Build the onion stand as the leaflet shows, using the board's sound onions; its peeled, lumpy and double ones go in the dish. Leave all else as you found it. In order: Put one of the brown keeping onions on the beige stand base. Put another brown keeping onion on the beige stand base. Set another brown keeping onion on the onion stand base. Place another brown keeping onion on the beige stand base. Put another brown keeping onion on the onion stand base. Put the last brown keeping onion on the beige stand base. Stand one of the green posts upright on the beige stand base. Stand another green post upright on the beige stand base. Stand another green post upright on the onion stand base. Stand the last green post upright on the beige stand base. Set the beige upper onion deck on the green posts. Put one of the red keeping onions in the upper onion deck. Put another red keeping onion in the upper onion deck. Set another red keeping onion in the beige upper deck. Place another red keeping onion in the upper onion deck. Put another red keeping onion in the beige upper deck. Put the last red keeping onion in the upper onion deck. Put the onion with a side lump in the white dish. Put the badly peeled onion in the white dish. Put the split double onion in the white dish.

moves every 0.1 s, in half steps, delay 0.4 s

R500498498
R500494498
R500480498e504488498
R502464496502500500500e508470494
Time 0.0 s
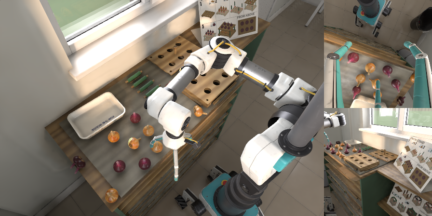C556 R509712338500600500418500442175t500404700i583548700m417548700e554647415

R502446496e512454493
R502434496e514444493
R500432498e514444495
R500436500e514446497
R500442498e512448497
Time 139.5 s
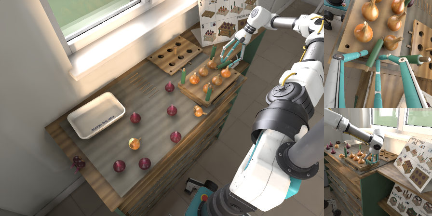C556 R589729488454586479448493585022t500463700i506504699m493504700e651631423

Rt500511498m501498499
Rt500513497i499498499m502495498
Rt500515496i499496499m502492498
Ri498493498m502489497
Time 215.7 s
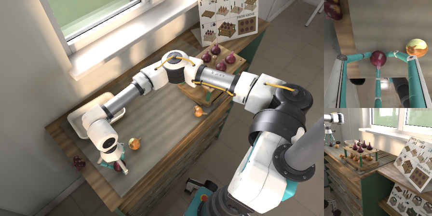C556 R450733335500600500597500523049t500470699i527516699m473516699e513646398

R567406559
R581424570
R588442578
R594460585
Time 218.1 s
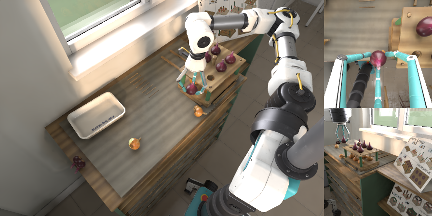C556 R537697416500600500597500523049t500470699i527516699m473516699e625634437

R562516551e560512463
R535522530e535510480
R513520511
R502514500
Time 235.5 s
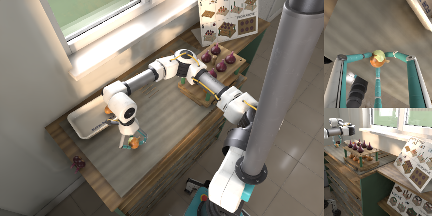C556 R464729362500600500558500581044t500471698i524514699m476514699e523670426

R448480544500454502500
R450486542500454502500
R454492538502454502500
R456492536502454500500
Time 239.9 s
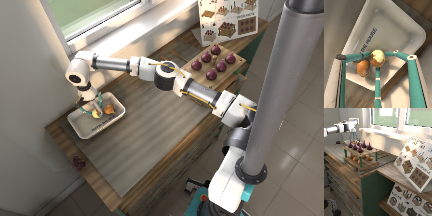C556 R415733405500600500431500573056t500465699i529517699m470516699e504667405

R480470373500520500500
R478482367500524500500
R479490365500528500500
R479496365500530500500
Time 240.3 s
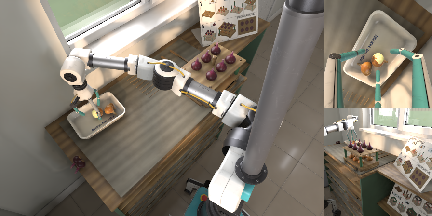C556 R413724396500600500433500574092t500447700i545526700m455526700e501663399

R480498367500530500500
R480500369500526500500
R482502375500520500500
R483504387500516500500
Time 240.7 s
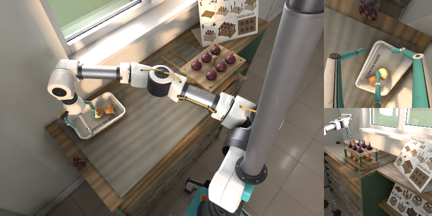C556 R409721373500600500444500583094t500447700i546526700m454526699e496661387

R488504413
R493504444
R497504472
R501502488
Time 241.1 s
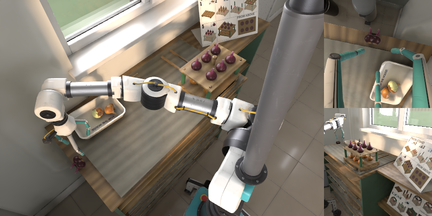C556 R406721351501600500457500590094t500447700i546526700m454526699e491661370

hold
hold
hold
hold
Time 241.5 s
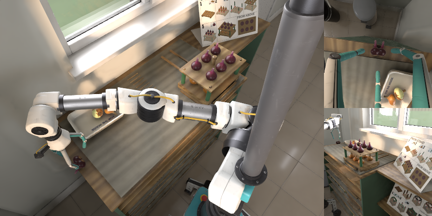C556 R404722341501600500460500592094t500446700i546526700m454526699e490662363

hold
R504498502
hold
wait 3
R504508498500502500500t500505500i496498500m504498500
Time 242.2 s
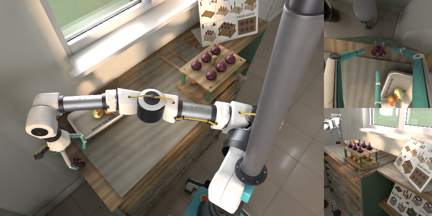C556 R404722341501600500460500592094t500446700i546526700m454526699e490662364

R502520498500504500500
R500542496500510500500m504498500
R500558496500514500500t500503499i496498499m504498500
R500564496500512500500t500508499i489494499m511494499
R502558498t500503500i497498500m503498500
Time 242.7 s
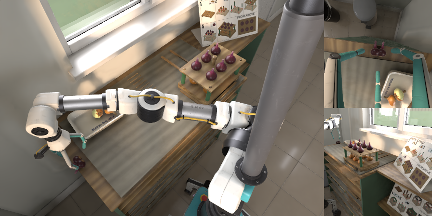C556 R404723341501600500460500592089t500449700i544526700m456526699e490662364

R502544498t500498500i502501500m498501500
R504530498
R502516498
hold
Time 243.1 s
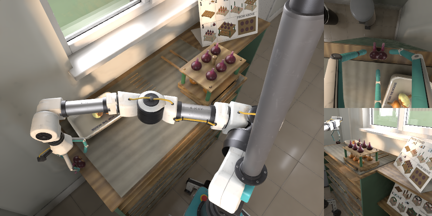C556 R403734341501600500467501594070t500457699i535521699m465520699e489668365

hold
R504498498
hold
hold
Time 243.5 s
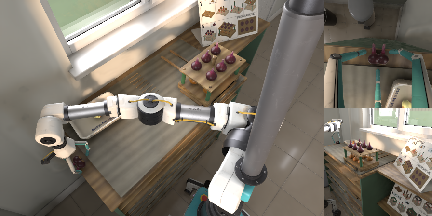C556 R403738341501600500467501594081t500452699i540523699m460523699e489670365

Rt500503500i498499500m502499500
Rt500508500i493496500m507496500
Rt500512500i490494500m510494500
Rt500512500i490494500m510494500
Rt500512500i490494500m510494500
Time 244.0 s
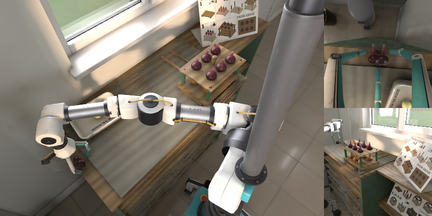C556 R403739341501600500467501594081t500453699i540523699m460523699e489670366

Rt500511500i490494500m510494500
Rt500511500i490494500m510494500
Rt500502499i495497499m504498499
Rt500507497i489493496m508495497
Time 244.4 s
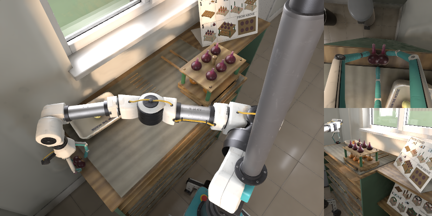C556 R403739341501600500467501594053t500467699i529517699m471516699e489670366

Rt500512495i482489493m514492494
Ri484490495
Rt500514497i483491495m517491494
Rm518490494
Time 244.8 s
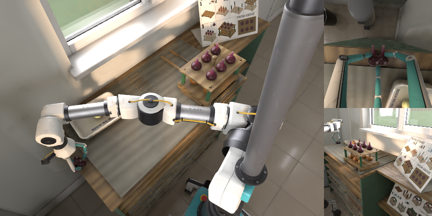C556 R403738341501600500467501594042t500472699i524514699m478512699e489670366

R504488500i483492496m518489494
R504472500
R504444506500502502500
R505418512500506502500i483494495
R508402534500514500500
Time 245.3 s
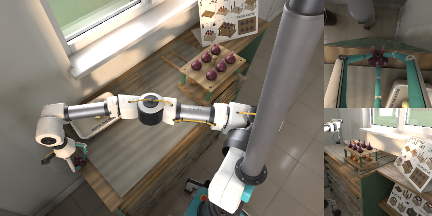C556 R403738341501600499467501594037t500475698i522512698m478513698e489670366

R513400557500522498500
R516416583500530500500
R519438603500536500500t500510498i483495495m517490495
R522466619500540500500
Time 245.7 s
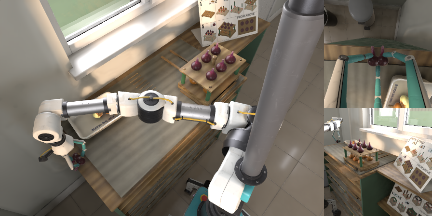C556 R403729342500600499469501595036t500476698i522511699m478513699e490664367

R522486623500542498500m518489494
R522506623500540498500i483494495m520489493
R522526619500538498500
R519552603502530500500
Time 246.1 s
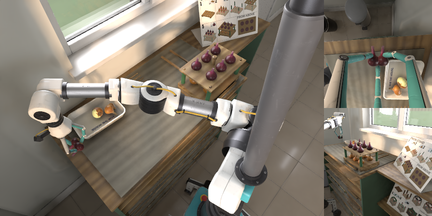C556 R405715357500600499487501599037t500476698i521512699m477513699e493658376

R516574583502522500500i483495495m519490494
R512580551502512500500
R507572524500506500500
R504552506
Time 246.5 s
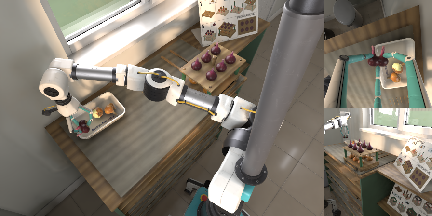C556 R409717379501600499511501599036t500477698i521513699m477513699e497660389

R502534498
R502516496
R502506496
Rt499509498m521491493
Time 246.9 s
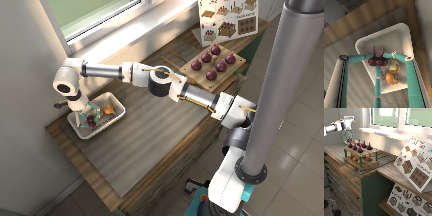C556 R410731388501600499518501598037t500477698i520513699m477513699e499667396

hold
hold
Rt500504499i492497498m511496497
Rt500499500i500500501m500499500
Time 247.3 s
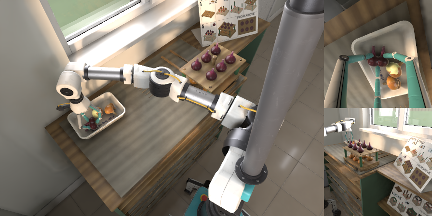C556 R410733388500600499518501598037t500477698i520514698m476512699e499668396

Ri501500500m499500500
Rt500498500i502501500m499500500
Rt500498500i502501500m499501500
R502498496t500497500i503502500m498502500
Rt500491501i508504501m494505500
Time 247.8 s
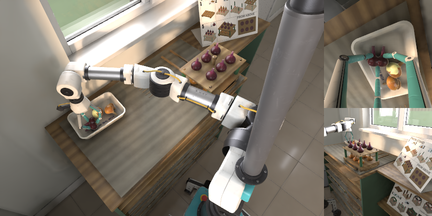C556 R410734388500600499518501598039t500476698i520514699m474513700e499668396

Rt500485501i513507501m490507500
Rt500481501i517508501m487509500
hold
hold
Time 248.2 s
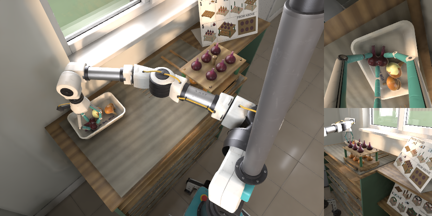C556 R410734388501600499518501598047t500471698i524516699m472515700e499668396

hold
hold
Ri501500500
hold
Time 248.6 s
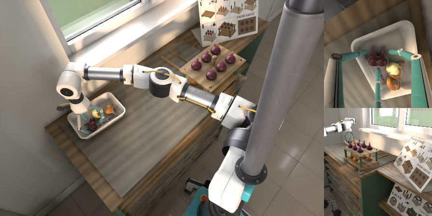C556 R410734388501600499518501598082t500453699i541524700m459524700e499668396

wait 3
R502492498
R502480498
R510460496
R522434493
R537412490
R551394488
R557394485
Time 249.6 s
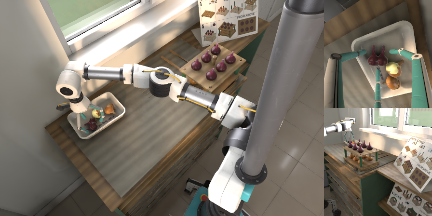C556 R410731388501600499518501598083t500452699i542524700m459524700e499667396

R557398485
R549416486
R535440490
R522464491
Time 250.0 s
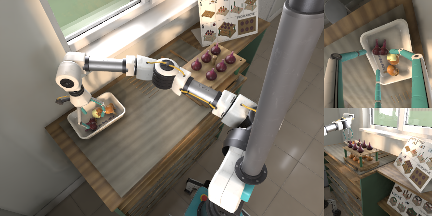C556 R418715387500600499518501598083t500452699i542524700m459524700e505659403

hold
R504492496
hold
hold
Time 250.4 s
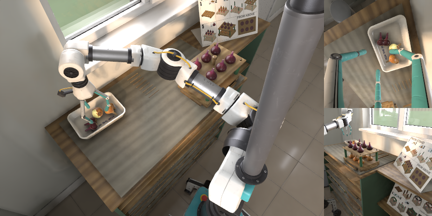C556 R424704385500600499518501598083t500452699i542524700m459524700e509653407

hold
hold
hold
R500498496
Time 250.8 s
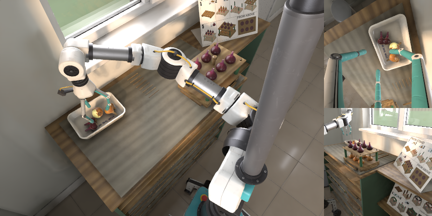C556 R425703385501600499518501598083t500452699i542524700m459524700e509653407

R498498496
hold
R500498496
hold
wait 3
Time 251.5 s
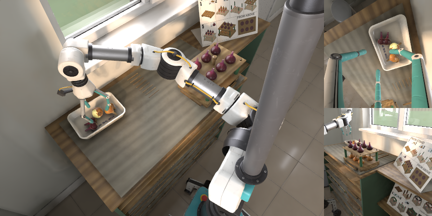C556 R425703385501600499518501598083t500452699i542524700m459524700e508653406

hold
hold
hold
hold
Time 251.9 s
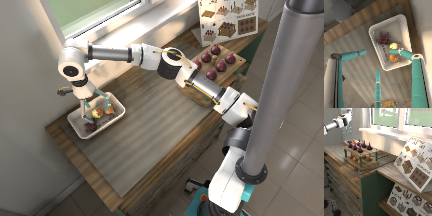C556 R425703385501600499518501598083t500452699i542524700m459524700e508653407

hold
hold
hold
hold
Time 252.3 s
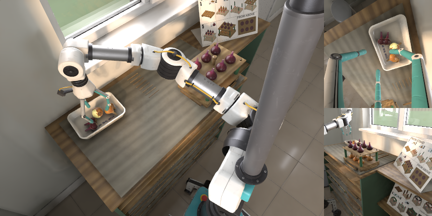C556 R425703385501600499518501598083t500452699i542524700m459524700e508653407

done
